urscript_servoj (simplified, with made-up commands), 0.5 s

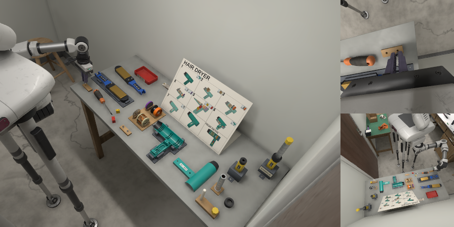R joints -75 97 84 123 77 98 149, 603 100 51, -13 4 -99, 30 96 0, 8. Torso joints 508. Base. Camera -140 -793 1021, 60 27 -75, 48 -87 7
servoj([-1.3095, 1.6953, 1.4584, 2.1402, 1.3364, 1.7133, 2.5954])
rq_move(237)
set_torso([0.508])
set_base([0.000, 0.000, 0.0000])

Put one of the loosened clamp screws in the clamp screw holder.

servoj([-1.3142, 1.6906, 1.4693, 2.1436, 1.3465, 1.7101, 2.5995])
rq_move(240)
set_base([0.000, 0.000, 0.0001])
